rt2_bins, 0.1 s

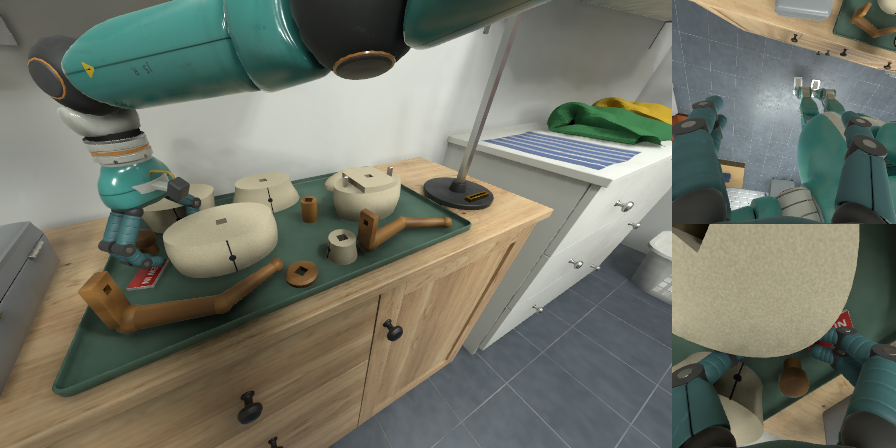R 570 -16 819, 1 1 -100, -59 80 0, 56, tips 0 -37 135, 12 36 136, -12 36 136. L 267 272 1197, 0 0 -100, 0 -100 0, 126, tips 0 75 145, 12 -74 147, -12 -74 147. Base. Head -38 34. Camera 178 -54 1062, 65 -51 -57, -61 -79 0

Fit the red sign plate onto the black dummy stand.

0 122 132 130 128 128 148 143 128 128 128 128 128 128 128 128 128 128 128 128 128 128 128 0 128 128 128 128 128 128 128 128 128 128 128 128 128 128
